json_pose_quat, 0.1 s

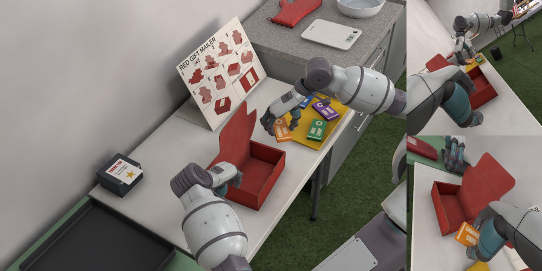R 602 -194 134, 6 -7 -100, 72 70 0, 50, tips 20 22 153, 29 92 154, 5 92 154. L 597 158 145, 1 -17 -98, -6 98 -17, 59, tips 21 -18 153, 30 -98 154, 6 -98 155. Base. Camera 22 942 1338, 46 -55 -69, -81 -58 -8
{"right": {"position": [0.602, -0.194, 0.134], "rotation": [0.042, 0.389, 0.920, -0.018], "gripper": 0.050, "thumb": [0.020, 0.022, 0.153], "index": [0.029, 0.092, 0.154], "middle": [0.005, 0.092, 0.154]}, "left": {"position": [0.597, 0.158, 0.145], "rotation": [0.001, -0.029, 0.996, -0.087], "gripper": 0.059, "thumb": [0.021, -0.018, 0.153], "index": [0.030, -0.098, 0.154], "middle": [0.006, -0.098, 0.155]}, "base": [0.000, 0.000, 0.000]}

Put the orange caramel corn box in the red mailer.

{"right": {"position": [0.603, -0.164, 0.133], "rotation": [0.040, 0.308, 0.951, -0.011], "gripper": 0.035, "thumb": [0.020, 0.034, 0.152], "index": [0.029, 0.086, 0.153], "middle": [0.005, 0.086, 0.153]}, "left": {"gripper": 0.060, "thumb": [0.021, -0.019, 0.153]}}
